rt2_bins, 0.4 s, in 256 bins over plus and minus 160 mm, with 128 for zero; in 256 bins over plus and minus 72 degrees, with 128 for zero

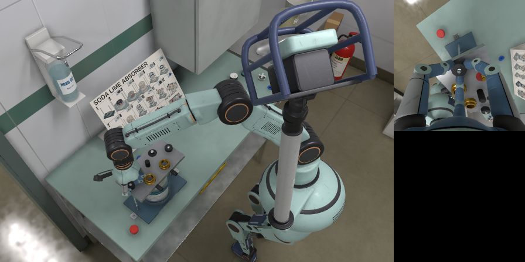R 355 476 220, 1 0 -100, 55 -84 0, 22, tips 0 -19 145, 17 9 146, -16 10 145. Base. Camera -167 767 1283, 37 -47 -80, -78 -62 0

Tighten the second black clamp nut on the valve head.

0 128 128 128 128 128 128 188 127 97 144 167 144 155 95 154 153 128 128 128
